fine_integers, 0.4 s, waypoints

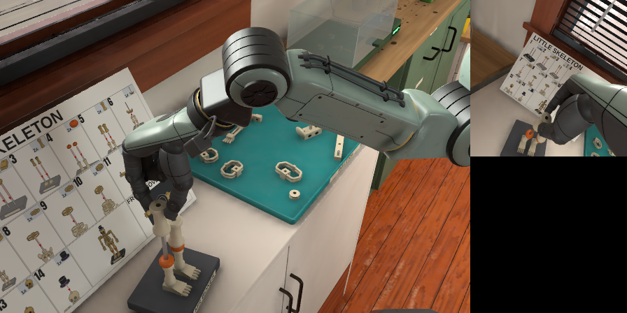R 501 349 216, 0 14 -99, 100 0 0, 11, tips 20 34 149, 21 74 150, 8 54 76, -13 51 67. Camera 165 718 694, 38 -68 -63, -87 -49 0
50143,34888,21640,-21484,-21518,-1515,1107,2025,3415,14876,2079,7442,15048,835,5422,7603,-1340,5137,6741

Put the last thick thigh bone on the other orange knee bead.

50061,34871,20798,-21483,-21518,-1529,0,2088,4511,14589,2209,6310,14733,832,5426,7598,-1335,5056,6787
